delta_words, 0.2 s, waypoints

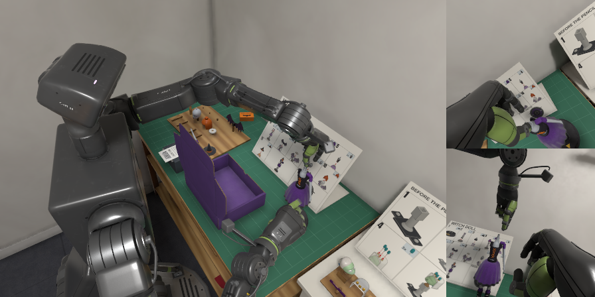R 172 678 475, 31 62 72, 67 -68 30, 11, tips 18 28 107, 18 65 108, 7 44 74, -10 40 66, -22 39 60. L 262 624 622, 0 100 2, -81 1 -58, 12, tips 15 -28 124, 15 -65 125, 6 -44 75, -10 -40 66, -22 -39 60. Base. Camera 954, -1 68 74, 100 1 0

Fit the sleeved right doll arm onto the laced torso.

R right 0 close 1t500500500i500500500m500499499r500500500l500500500 L right 0 open 1t500501501i500498501m500500500r500500500l500500500 B500500500
